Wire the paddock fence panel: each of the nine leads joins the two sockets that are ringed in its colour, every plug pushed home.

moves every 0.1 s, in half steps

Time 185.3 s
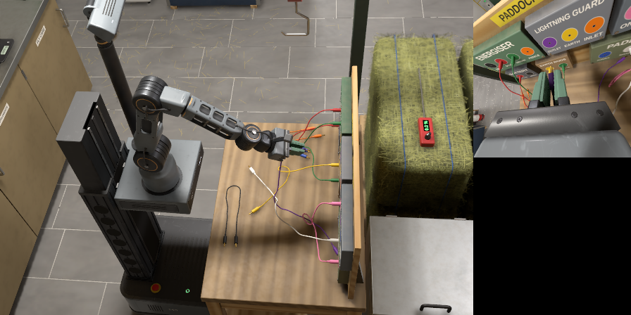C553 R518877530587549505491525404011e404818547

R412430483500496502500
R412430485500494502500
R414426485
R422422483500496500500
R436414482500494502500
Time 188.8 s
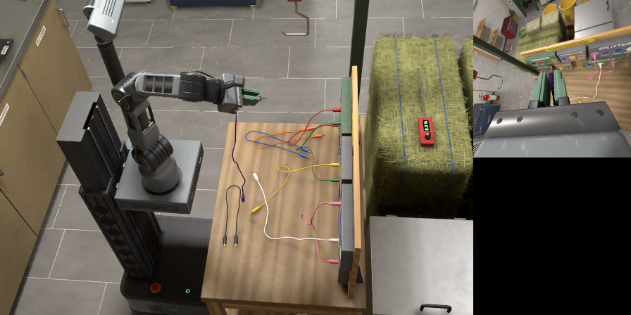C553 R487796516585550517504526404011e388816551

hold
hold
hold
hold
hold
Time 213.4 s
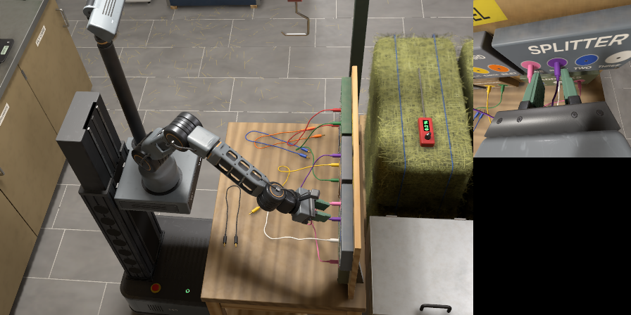C553 R533886474586552499499500400032e427833522

R423482565500448500500
R422490571500444500500
R423500573500442500500
R421510574500442498500
R418522572500446500500
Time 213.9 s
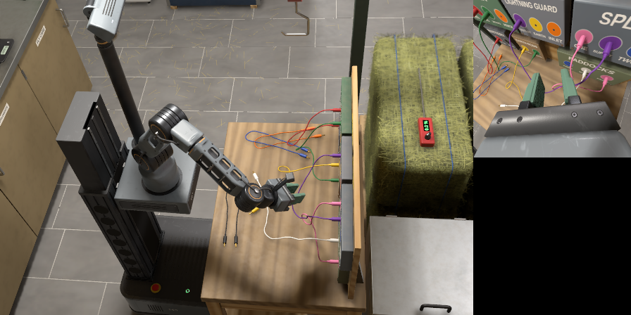C553 R513884492576552540547499412032e417826525

R421534574500448502500
R429546574500448502500
R437556574502450501500
R445562574502452500500
R452570577502452500500
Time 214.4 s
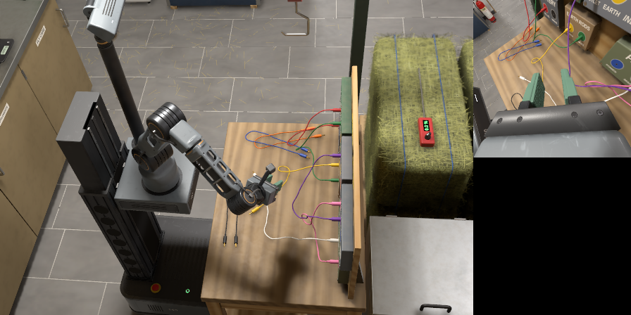C553 R495897512551552569581499441032e417826525

R460574577502450500500
R468576573502450500500
R473578568502448500500
R476578563502446500500
R478576554500444500500
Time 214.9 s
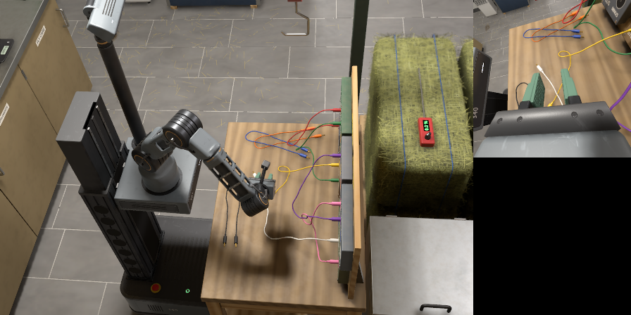C553 R487917531514550585599499485032e430834523

R480576548498444500500
R481574543498448500500
R483570541499454502500
R484556537499466502500
R486540530500480500500
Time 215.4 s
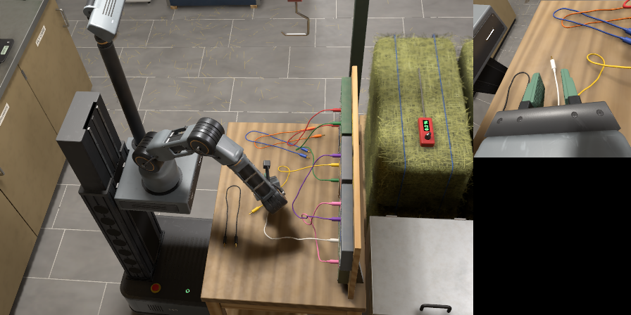C553 R482936543475551582596500529032e445847525

R490524519500490500500
R496512509500496500500
hold
hold
hold
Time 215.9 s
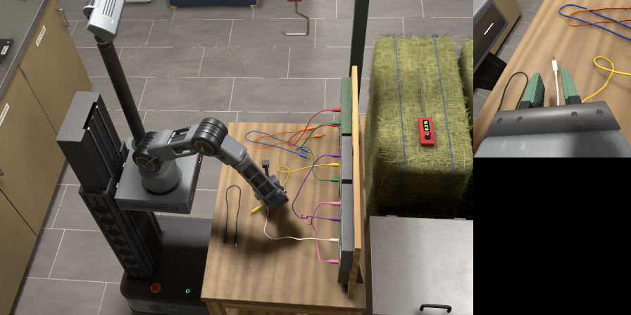C553 R481940546471551581594500534032e447849526

R493514524500498500500
R485528549
R483538559498498500500
R484542553498498500500
R489538533500498500500
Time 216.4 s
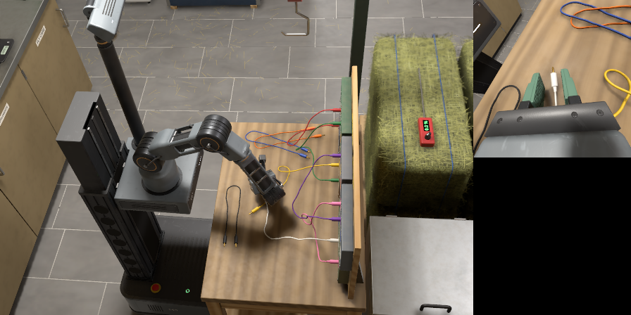C553 R477948558469552580593500536032e450851531

R497530513500500500468
R500518502
R500512500
hold
hold
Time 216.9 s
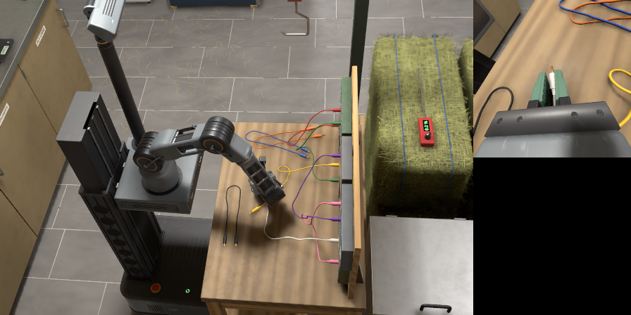C553 R478952559469551580593500536012e452854532

hold
R498502499
hold
hold
R501478485500506500500
R503452469500516500500
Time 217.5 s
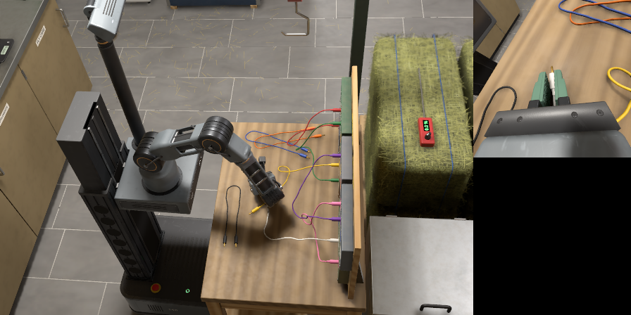C553 R478949557472551581595500532012e451853531

R508440445500530500500
R512446425500540502500
R512450409500546502500
R510456403500548502500
R512462401500548500500
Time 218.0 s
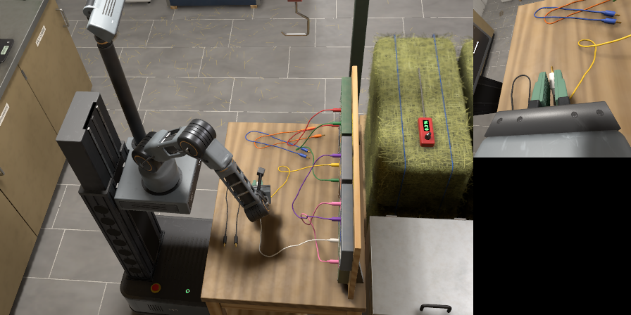C553 R480935535505551586600501493012e438842520

R514464400500546500500
R513464398498542500500
R513464398498540500500
R515464398498538500500
R515464398498536500500
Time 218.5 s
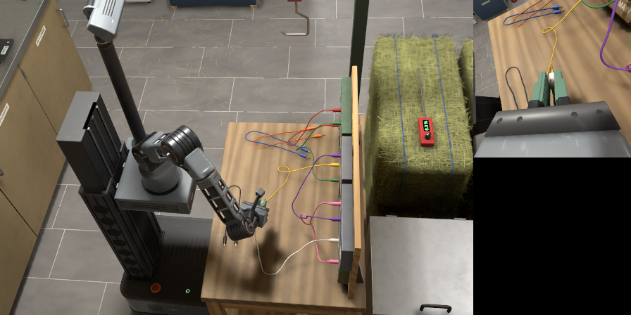C553 R483925506537552577590501456012e426838512

R516464400498536500500
R518462399498536500500
R520458399498536500500
R520456399500536500500
R524454400501538498500
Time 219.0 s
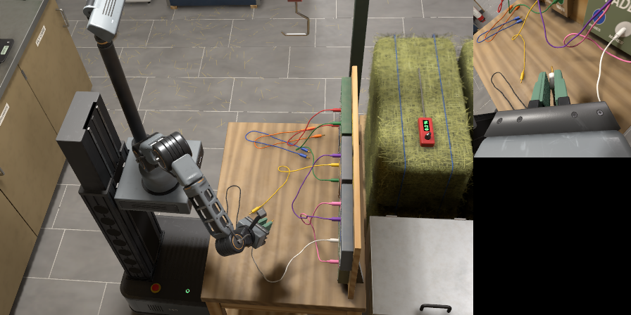C553 R488914479560553560570501429012e420838506

R529454403500540498500
R538454405500544500500
R547456409500546500500
R561458416500550500500
R573458424498552500500
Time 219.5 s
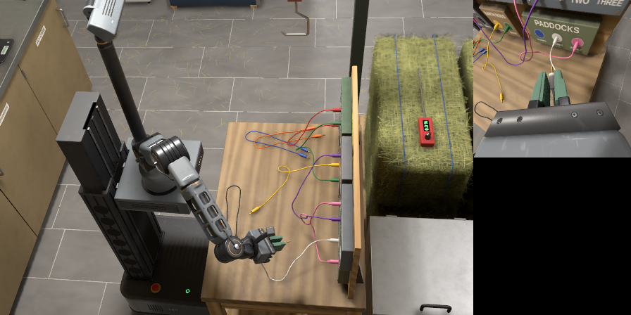C553 R500901454580552530534501406012e418840503

R584460437499552502500
R591464448498552500500
R594468462498548499500
R592470473499542496500
R576478484499530496500
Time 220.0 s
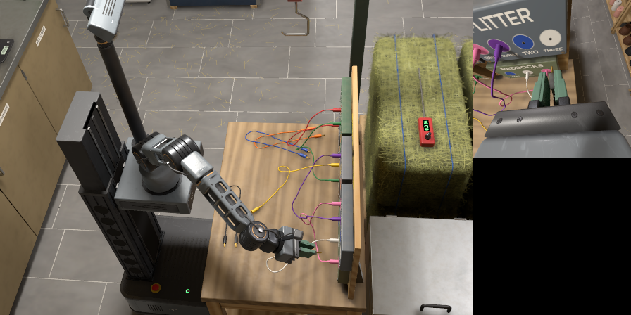C553 R523892442586551494493501400012e426843506

R560488492499518496500
R537494500
R516498500
R506500501
R502502501500500500500
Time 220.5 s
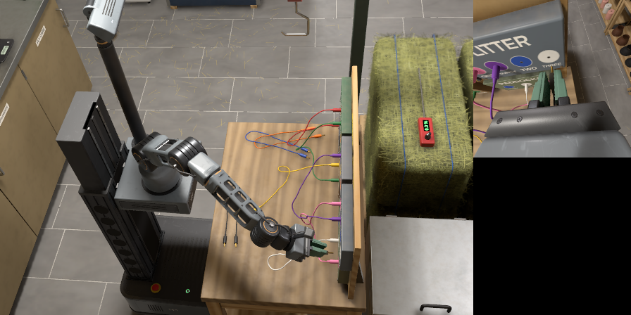C553 R529891441586550489487500401012e430846506

hold
hold
hold
hold
hold
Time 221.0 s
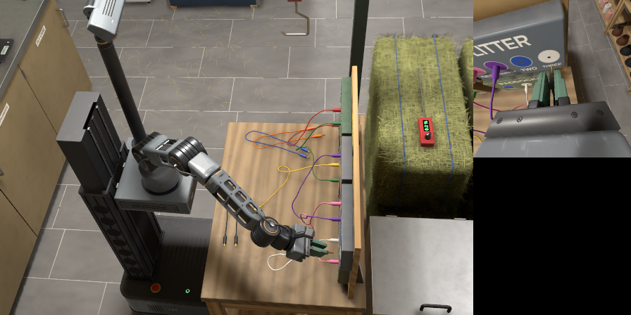C553 R530891441586550489487500401012e431846506

hold
hold
hold
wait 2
R509498502
R517496504
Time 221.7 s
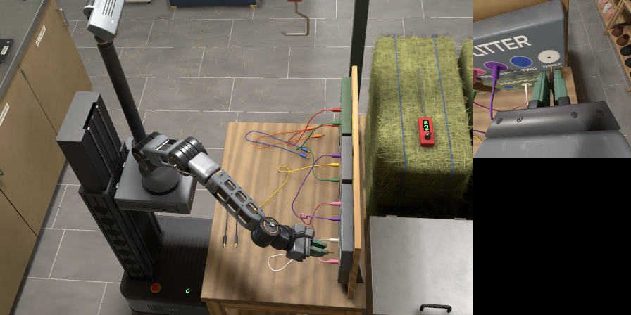C553 R530891441586550489487500401012e431847506

R519498504
R516500500
R516500496
R518500498
R522500499
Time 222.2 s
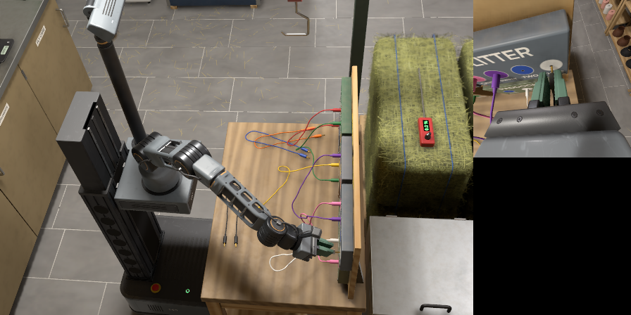C553 R535890441586550489487500401012e434850505

R526500498
R530500497500500498500
R532500497499500496500
R528500498
R524500498
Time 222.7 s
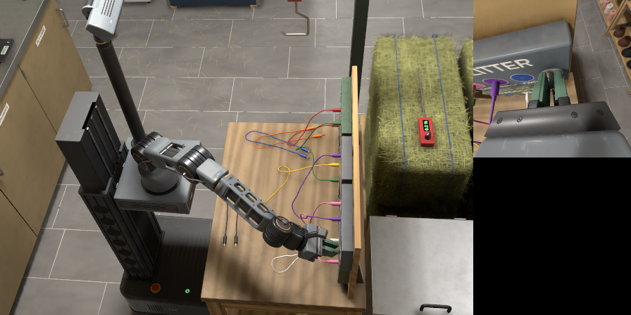C553 R539890440586551490488500401012e437855504

R506500501
R495500503500500498500
R493500504
R493500504500500500500
R494500501
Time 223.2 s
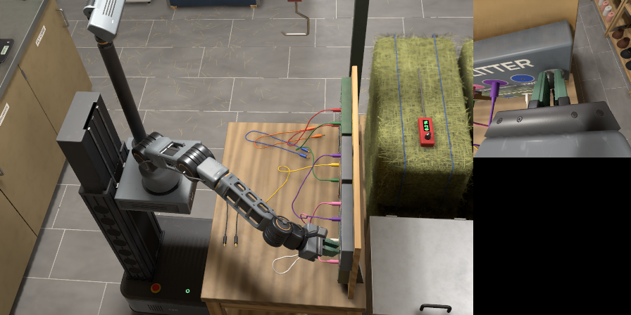C553 R539890441586549489487500401012e436853505

R494500499
hold
hold
R494500501500500502520
hold
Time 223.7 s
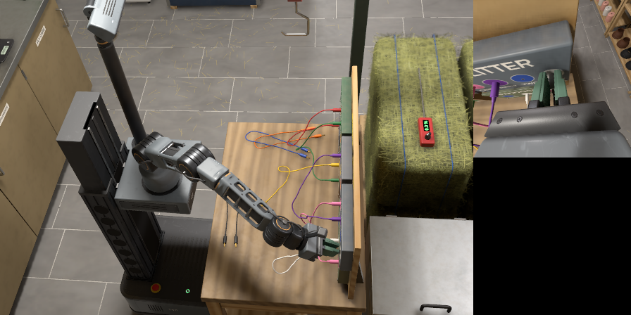C553 R539890441586550489487500401012e436853505

hold
hold
hold
hold
R497498503
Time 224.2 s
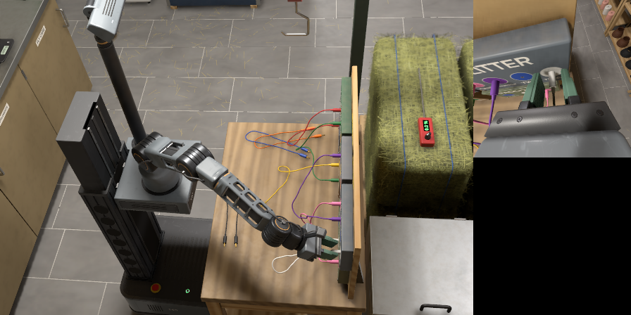C553 R538890441586550489487500401032e435853505

R481484506500504500500
R464468512500510498500
R449458526501526498500
R442464542502540500500
R437476558500548500500
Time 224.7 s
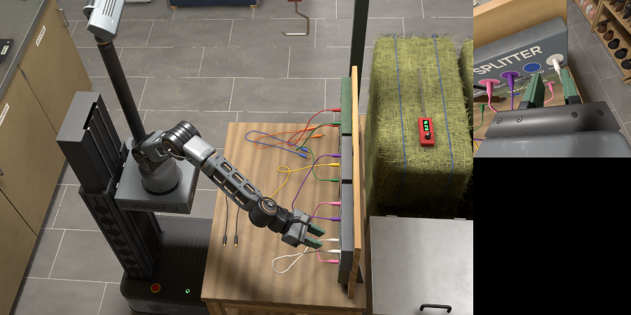C553 R526882448582549471466501406032e427837515

R434488562500550500500
R443496556500542500500
R456502547498532500500
R461506544498526500500
R458508551497528497500
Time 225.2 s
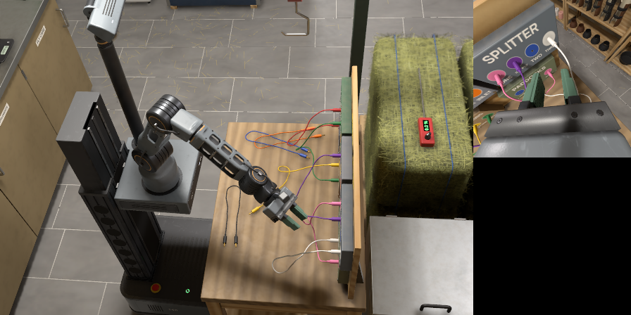C553 R513881462568548445437501423032e416824532

R446512570496538493500
R441520581496544493500
R437532584499546494500
R439544582501546494500
R442550579503548495500
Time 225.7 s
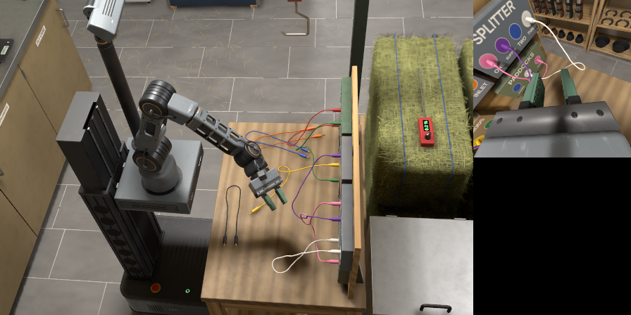C553 R497889484544542421412506454032e410819543

R449556580506552499500
R458562584506554501500
R466568586506554501500
R473572588506552499500
R481572585506548499500
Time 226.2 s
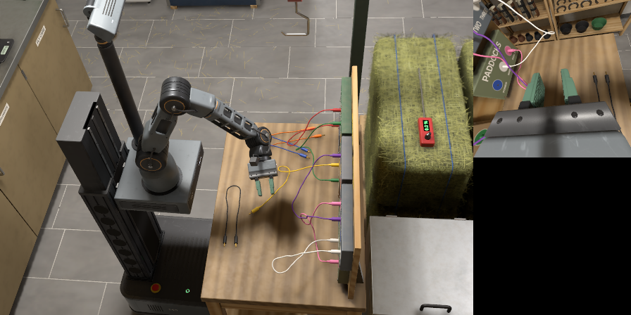C553 R487906506504546412400509500032e422824550

R484578584506548501500
R489582578506548501500
R495582569504554501500
R500576555504558501500
R508566541504558501500
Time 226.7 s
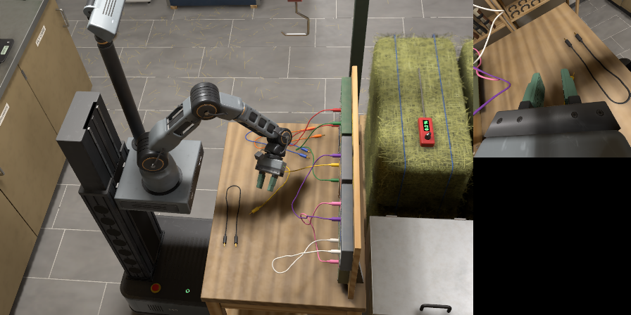C553 R486926524462550422412508547032e444840557

R507556529507558503500
R505548523507556504500
R501544514508548506500
R492538502507534504500
R487530497505522503500
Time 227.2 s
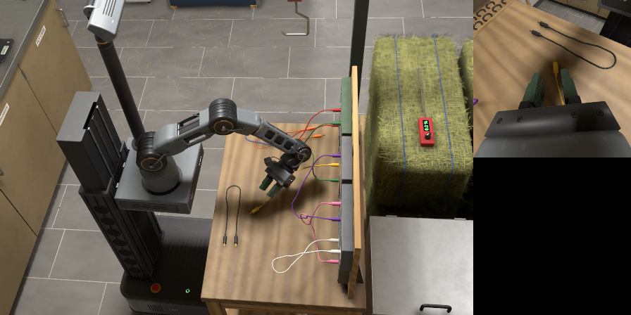C553 R486938528432551448439501580032e456856554

R491518496502510501500
R496508499
R498502499500502500500
hold
hold
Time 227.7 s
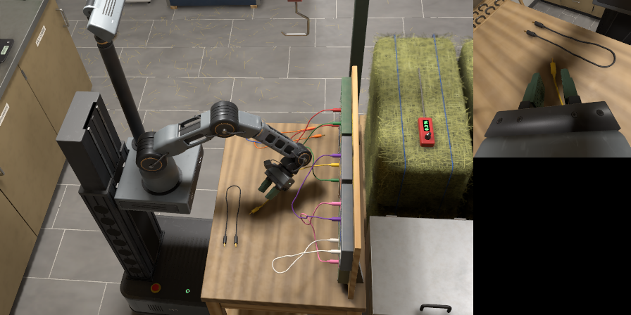C553 R485940528430551450442500582032e457858552

hold
R482512486
R463528472
R453538466500502500500
R458540471
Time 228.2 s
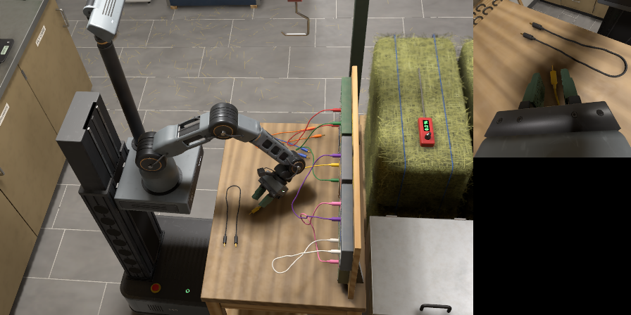C553 R477946522429551451443500582032e457857550

R473538482500502500500
R490530492500502500468
R500520498
R500510500
R500504500
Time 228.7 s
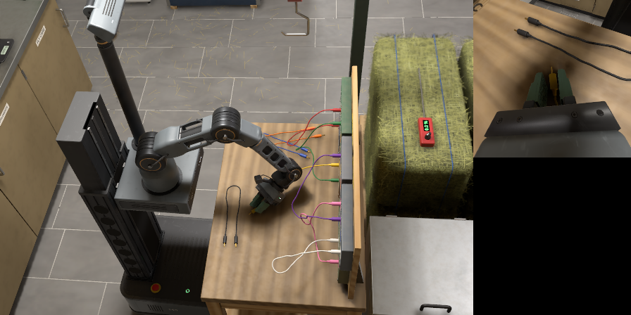C553 R475952520429551451444501583018e458860548

hold
R498504500502500500500
hold
hold
R504474499502492500500
R512446497503480497500
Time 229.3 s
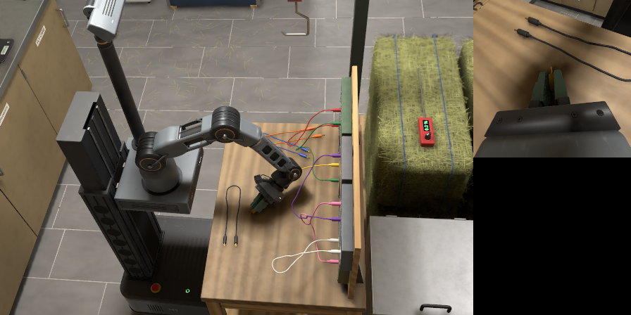C553 R475950520430551450442500581011e457859548

R523434495507464494500
R533442492509452494500
R543446492507446494500
R548446493506442492500
R550446495508442492500
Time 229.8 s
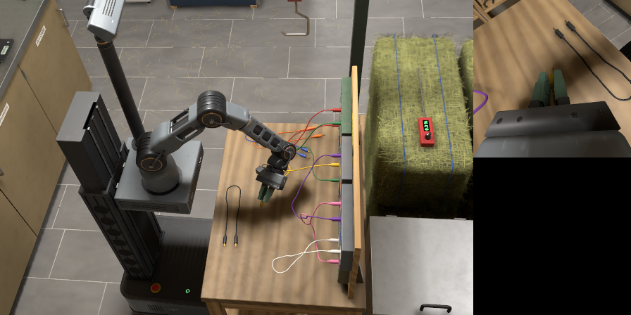C553 R485934518460559429413500549011e447843553

R552446494510444491500
R556446495508442492500
R557446497508442492500
R555446498508442492500
R553448498508444492500
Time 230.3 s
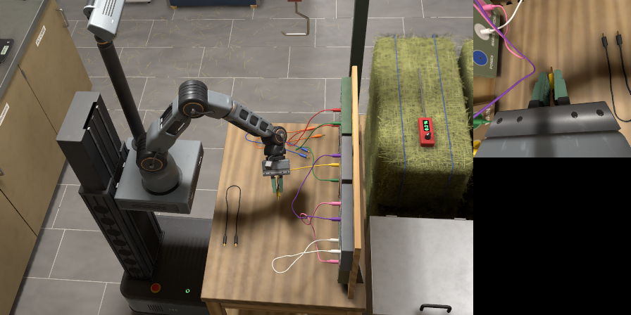C553 R499919517505566425400505497011e433831553

R551450500508444492500
R552452502508442492500
R552452502508442490500
R552452502506444490500
R552450502506444488500
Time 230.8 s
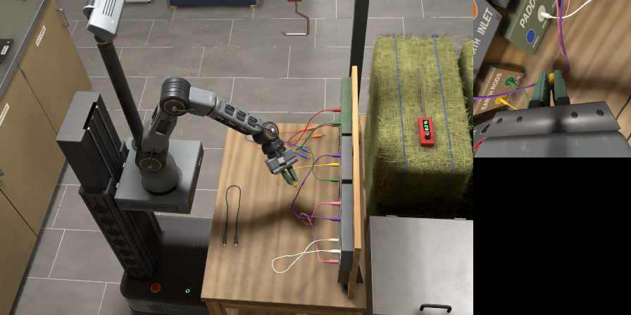C553 R513906517546568444416514447011e421823549

R551450500505444487500
R549456501503444485500
R550460503502444483500
R546468506502446483500
R543474507500448482500
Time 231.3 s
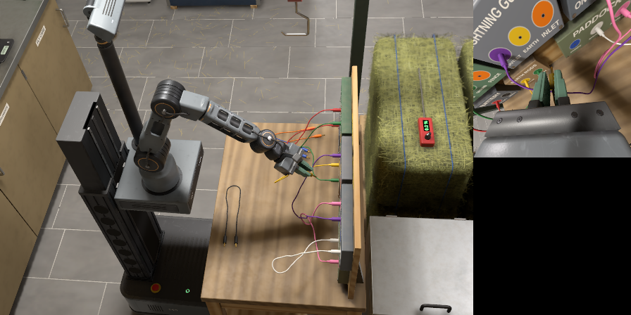C553 R526895518576561478456524413011e417822545

R542478503500456482500
R543480500500464482500
R543486498499476486500
R540494497498486492500
R528498498499494496500
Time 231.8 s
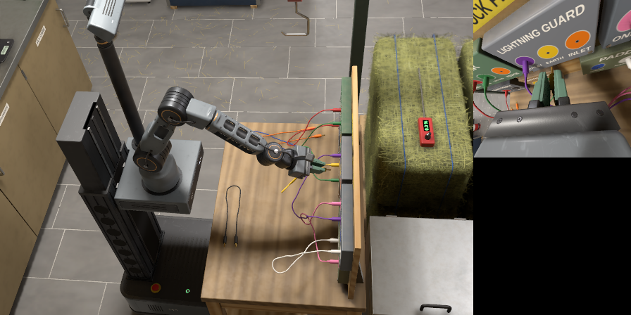C553 R537891518587550501486526404011e424826540

R514498499
R504498499
hold
hold
hold
hold
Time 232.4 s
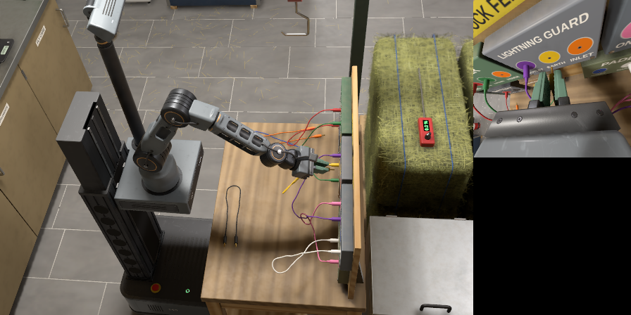C553 R539891518587549502487526404011e425826540

R512500499500498500500
R522500499
R522502499
R516500500
R516498498
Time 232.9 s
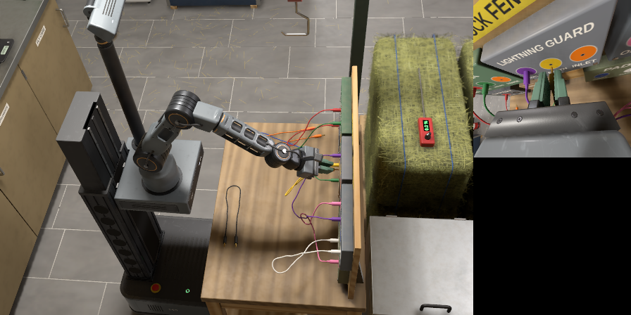C553 R544891518587549502488526404011e428828539

R518500498
R522500497
R526500496
R532500495
R534500494499502496500
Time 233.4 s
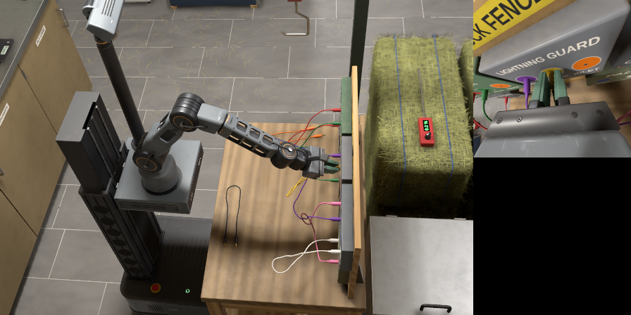C553 R548891517587550503488526404011e432831538

R530500495
R521500495
R510500498500502498500
R500500498500502500500
R496500499
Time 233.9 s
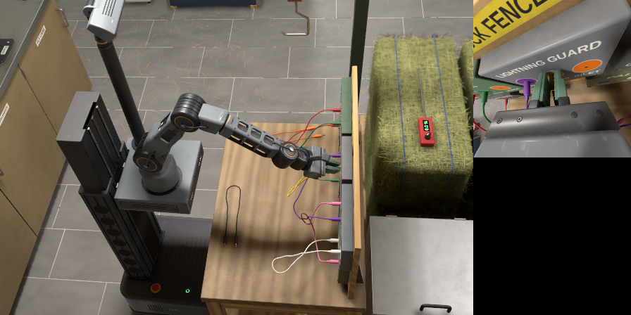C553 R549891517587550502488526404011e432831538

hold
R497500497500500500500
hold
hold
R498500499500502500518
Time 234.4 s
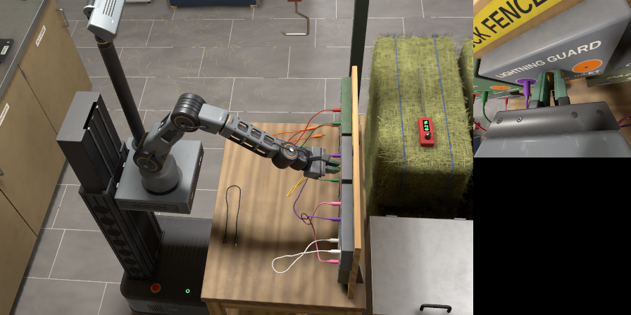C553 R549891517587549503488526404011e432831538

hold
hold
hold
hold
hold
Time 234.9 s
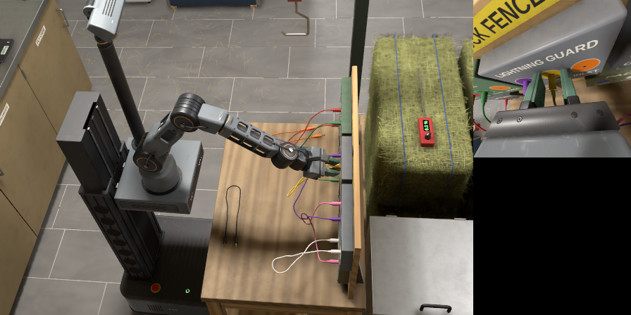C553 R548891517587549502487526404029e432831538

R495496503
R469480507498500500500
R438462516497504503500
R415458540493510504500
R406466563489516507500
